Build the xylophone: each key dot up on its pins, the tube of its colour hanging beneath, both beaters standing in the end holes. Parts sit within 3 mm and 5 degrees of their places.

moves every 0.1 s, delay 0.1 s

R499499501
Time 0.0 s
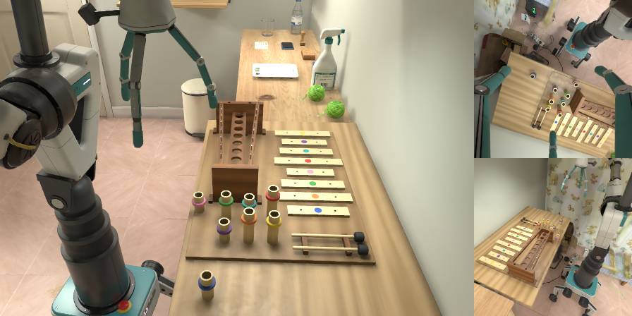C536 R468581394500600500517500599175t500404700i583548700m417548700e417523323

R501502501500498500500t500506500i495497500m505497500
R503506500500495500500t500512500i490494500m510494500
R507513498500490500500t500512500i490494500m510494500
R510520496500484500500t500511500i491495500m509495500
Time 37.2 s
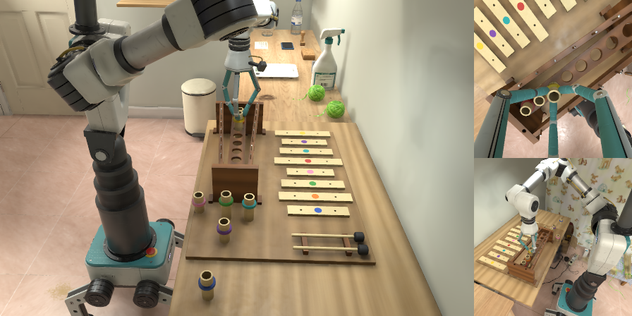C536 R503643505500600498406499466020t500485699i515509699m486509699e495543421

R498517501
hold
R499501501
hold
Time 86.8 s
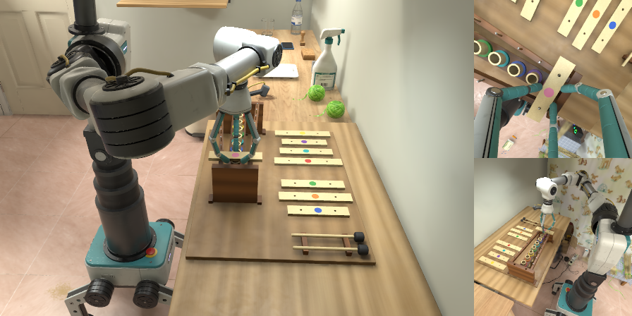C536 R501643449501600503497503400039t500469699i520512699m480513698e465567366

R502482504t500498500i503501500m497501500
R513478513t500495500i506503500m493503500
R526479524i507504501m493503501
R539487535t500498500i506503501m495503501e535486532
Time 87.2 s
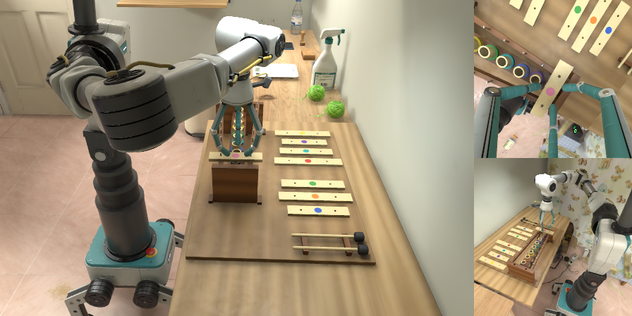C536 R505636453501600503497503400051t500465699i526515699m473515699e469564370

R546495541t500501500m497502501e541489540
R548504545499501500500e543492544
R548510546
R546516546
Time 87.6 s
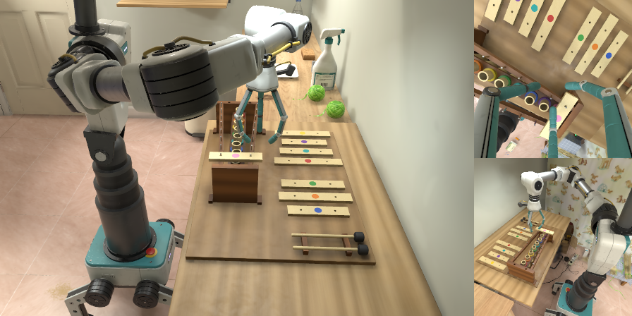C536 R521637467499600502496502400055t500466699i529517700m471517700e484560386

R545521546500500499500
R544525546
R542527546
R539529547499500499500
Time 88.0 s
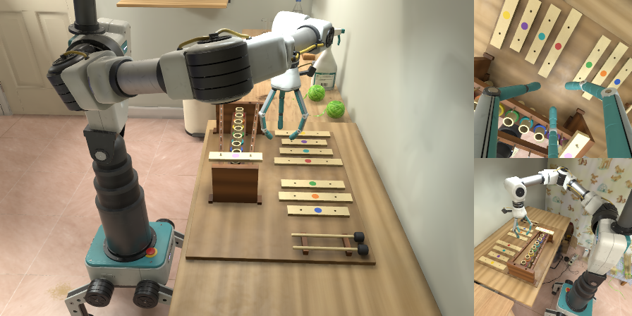C536 R536645483499600502496502400055t500466699i529517700m471517700e497564403

R537530547
R535532548e524519555
R533532549
R530532549
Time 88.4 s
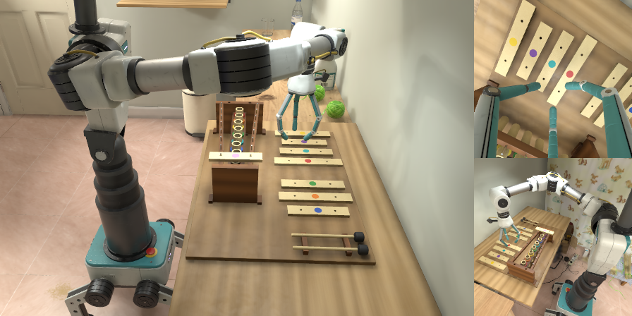C536 R549656499499600501496500400055t500466699i529517700m471517700e505571423

R526530546
R519525537500500498500
R512520527
R505511515
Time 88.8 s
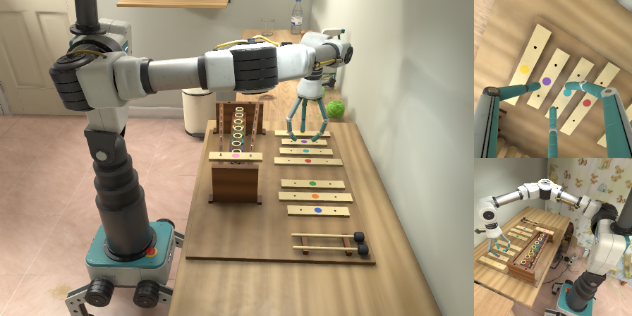C536 R557666513500600500496500400055t500466699i529517700m471517700e509578439

hold
hold
R499499501500500500500
hold
